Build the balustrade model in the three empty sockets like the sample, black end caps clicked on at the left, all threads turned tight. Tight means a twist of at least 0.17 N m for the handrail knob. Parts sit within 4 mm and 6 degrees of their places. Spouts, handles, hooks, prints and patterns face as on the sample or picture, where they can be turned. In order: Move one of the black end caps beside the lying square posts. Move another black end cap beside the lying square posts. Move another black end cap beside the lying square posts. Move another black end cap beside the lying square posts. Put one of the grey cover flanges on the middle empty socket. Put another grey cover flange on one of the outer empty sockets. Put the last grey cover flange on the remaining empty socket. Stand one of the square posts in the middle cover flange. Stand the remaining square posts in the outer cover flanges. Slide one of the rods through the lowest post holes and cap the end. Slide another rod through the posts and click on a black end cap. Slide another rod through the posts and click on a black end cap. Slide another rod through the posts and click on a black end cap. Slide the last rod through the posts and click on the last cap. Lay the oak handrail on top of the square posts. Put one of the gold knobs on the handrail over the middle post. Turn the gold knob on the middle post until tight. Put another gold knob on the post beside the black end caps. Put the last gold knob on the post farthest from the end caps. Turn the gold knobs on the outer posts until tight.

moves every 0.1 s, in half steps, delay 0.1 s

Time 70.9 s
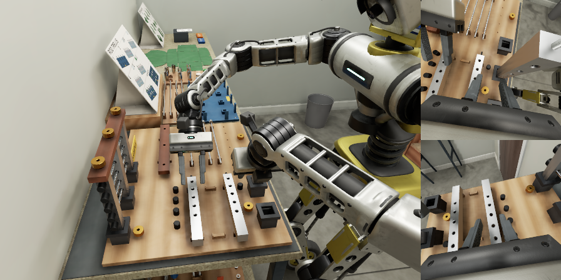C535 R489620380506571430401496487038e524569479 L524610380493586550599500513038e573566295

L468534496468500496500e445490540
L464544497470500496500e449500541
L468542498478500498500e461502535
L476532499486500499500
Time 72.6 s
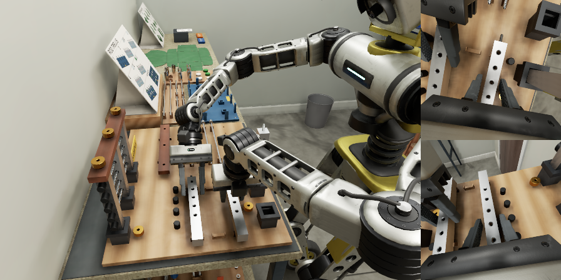C535 R489629380506571430401496487038e525574477 L514630379496597526599501513038e559569307

hold
hold
hold
R500498500 L500496500
R500480502 L500478500
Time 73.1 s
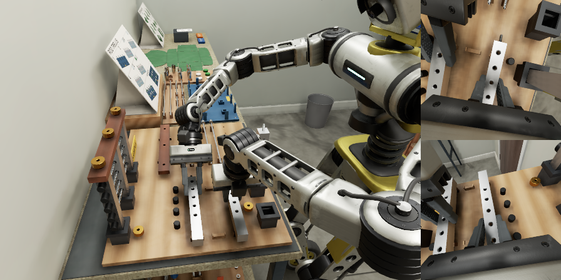C535 R489629380506571430401496487024e525574477 L514630379496597526599500513024e559569307

R499462504498504498500 L502458500504500501500
R500452512498510489500 L504440499514500503500
R500458520499518482500 L509432498524502503500
R497470528501524476500 L511436498532502504500
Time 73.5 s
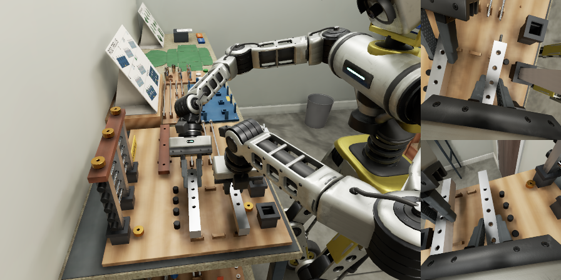C535 R489622382506571430400501492024e524571479 L515621378495595532599501513024e560567304

R498484532499526471500 L513446498536500505500
R497494534499526471500 L513454496538500503500
R498494532499526471500 L513456494540500504500
R498494530499526471500 L511456494540500504500
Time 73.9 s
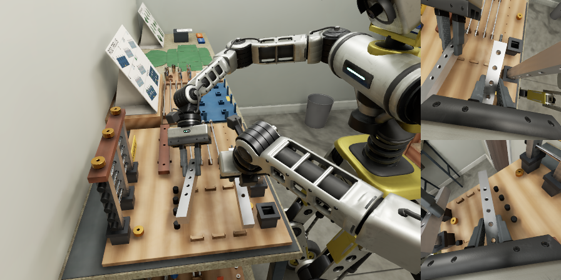C535 R488619389507570429403521511024e525568485 L517610378492583556599501513024e570567296

R501494529499526471500 L513456494538500505500
R503492527501526472500 L513456494538500505500
R503488525501526472500 L513456494538500503500
R506486522501526474500 L514456492538500503500
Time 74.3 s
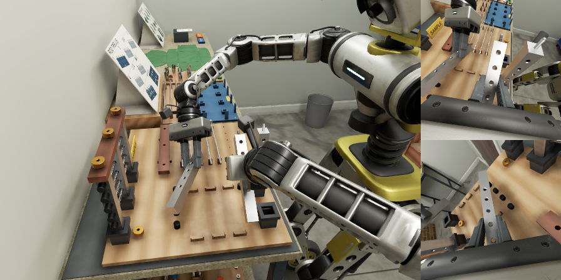C535 R488618395508570429414540530024e526566490 L520601377489563577599501513024e582569291

R510484520501526472500 L514460490540500504500
R511478518501526472500 L516464489540500504500
R513478515501526472500 L516468489538500503500
R516476513501526472500e506466520 L517474487538500505500
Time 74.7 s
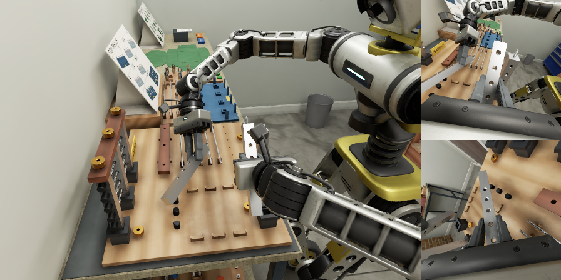C535 R490614399508569428431556546024e527563495 L523593374488538592599500513024e591571288

R518472512501526472500e507466518 L519478483540502506500e532506494
R519470510503526472500e507474518 L522484482540502504500
R520472510503526472500e510474520 L524488480540500504500
R519472510501526474500 L524492480540500504500
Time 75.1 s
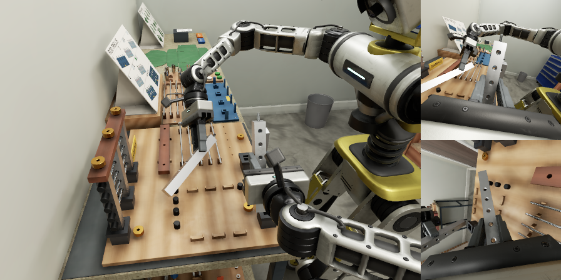C535 R494609401509570429455566559024e529557499 L527589371487510599599500513024e598573287

R519472510501526472500 L525496476538500505500
R519472510503526472500 L525500478536502505500
R518472512503528472500 L522502480532502504500
R519472510501528472500 L517502485524500503500
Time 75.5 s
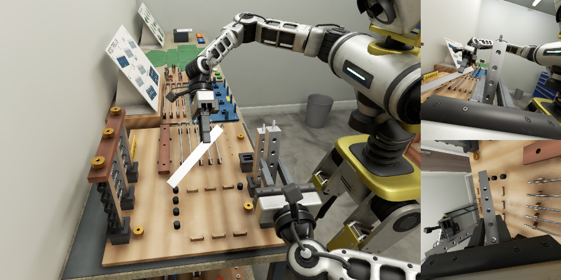C535 R498603404509570429482571568024e530551502 L532589366488483598599500513024e603576287

R520472510501526472500 L510502490514500503500
R520472510501526472500 L505500497506500501500
R519470510503526472500
R519470510503526472500
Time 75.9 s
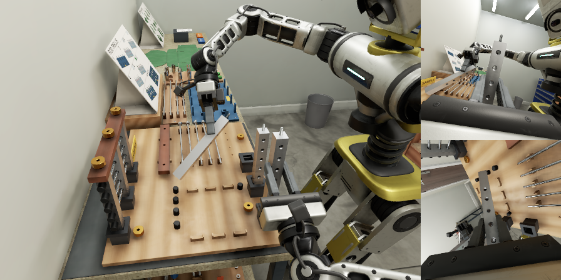C535 R502598406509569429511571570024e533545505 L534589364488474596599500513024e604578287

R518472512501526474500
R519474510501526474500
R520474510503526472500
R523476508503526472500
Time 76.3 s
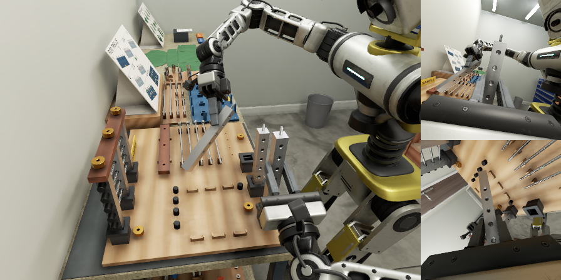C535 R505592408509569429538564567024e536540508 L534589365488474596599500513024e604578287

R523478508503526472500
R523480508503526472500
R525482509503528472500
R527484507503528474500
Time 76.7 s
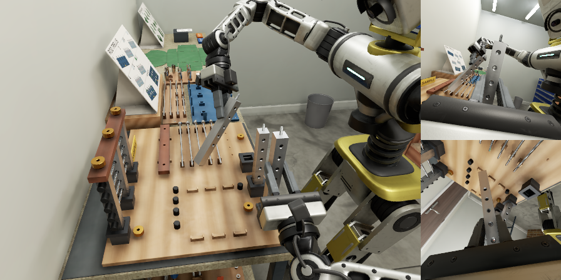C535 R510588410510570429563551559024e539535510 L534589364488474596599500513024e604578287

R527486507503528474500
R527488507503526472500
R527488505503526472500
R529490506503528472500
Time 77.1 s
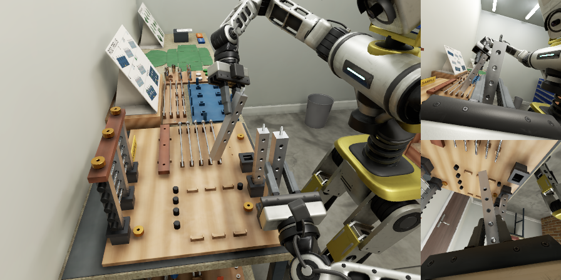C535 R516585411510570429583534545024e543530512 L534589364488474596599500513024e604578287

R531494506503528474500
R533496506503526474500
R534498504503526472500e520470500
R530498504505524474500e518472499
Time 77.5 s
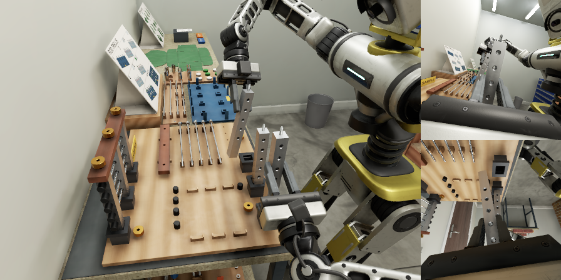C535 R523584413509570429595515528024e547526514 L534589364488474596599500513024e604578287

R526498503504522478500e514486503
R520498504503516486500e509500508
R512500502502508492500
R506498501
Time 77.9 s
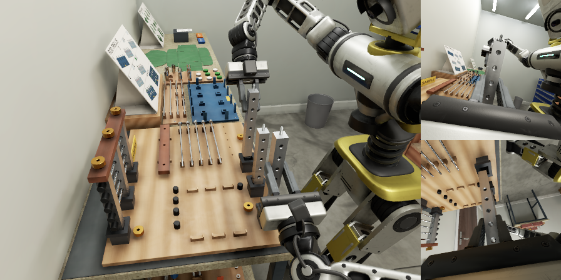C535 R528584413509571430599501514024e550522514 L534589365488474596599500513024e604578287

R502498500500500498500
hold
hold
R500508498 L500506500
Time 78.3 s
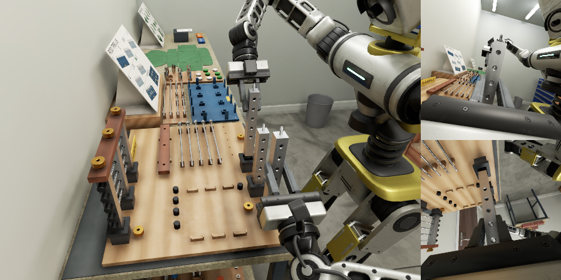C535 R528584413509571430599500513024e550522515 L534589364488474596599500513024e604578287

R500514498 L502514498
R502518498 L502518500
R502516500 L500516500
R500518500 L500514500
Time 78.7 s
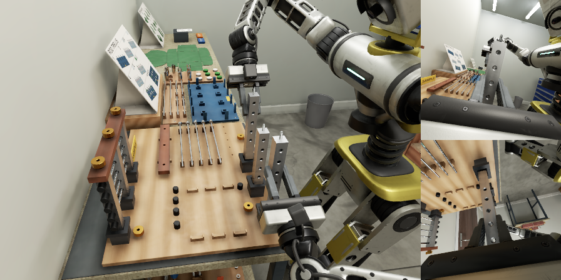C535 R528587413509571430599500514024e549523514 L534592364488474596599500513024e604579287

R500516502 L500514500
R500516500 L502516500
R500514500 L502514500
R500508500 L500508500
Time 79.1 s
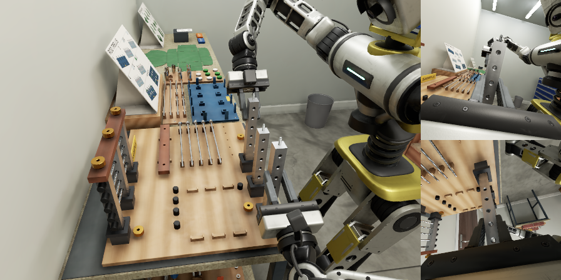C535 R528591413509571430599500513024e548524513 L535595364488474596599500513024e604581288

hold
hold
hold
R500512500 L500512500
R500526500 L500526500
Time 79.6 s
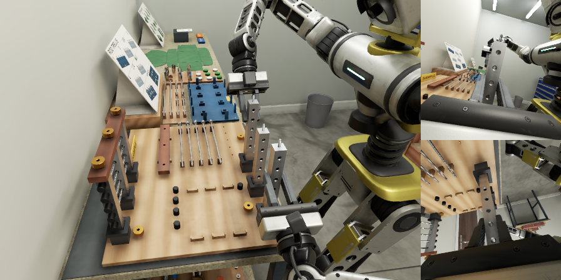C535 R528592413510571430599500514024e547524513 L534596364488474596599500513024e603582288

R500532500 L500534500
R500530500500502500510 L500530500500500500510
R500518500500500500509 L500518500
R500508500500500500500
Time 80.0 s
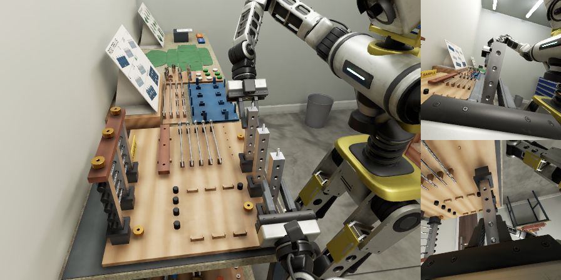C535 R528597413509571430599500513027e545526512 L534602364488474596599500513034e602585290

hold
hold
hold
hold
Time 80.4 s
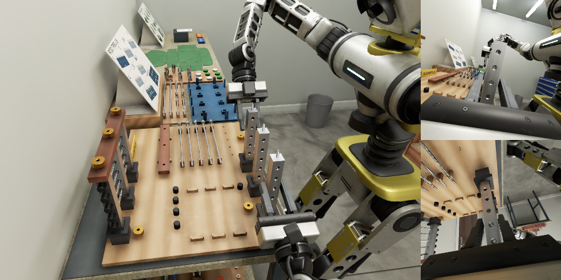C535 R528598413509571430599500513033e545527512 L534603364488474596599500513034e602586290

hold
hold
hold
hold
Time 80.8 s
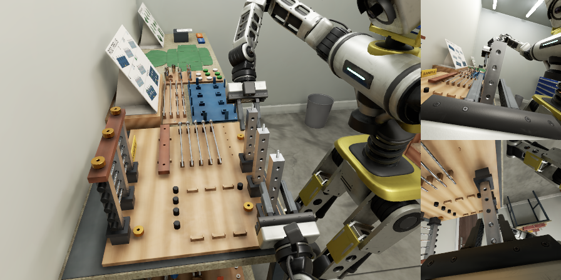C535 R528599413509571430599500513033e545527512 L534603364488474596599500513034e602586290

hold
hold
R499492518500498502500e514516525 L501504482
R495484538499496504500e527530548 L499508463496500499500
